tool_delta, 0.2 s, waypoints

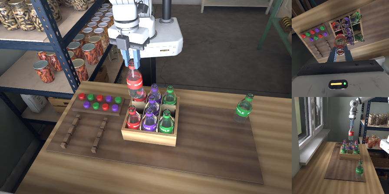R -65 378 509, 0 100 0, 91 0 -42, 24. Camera 702, -4 73 69, 100 5 0

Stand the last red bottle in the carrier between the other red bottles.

R499494532500500500477
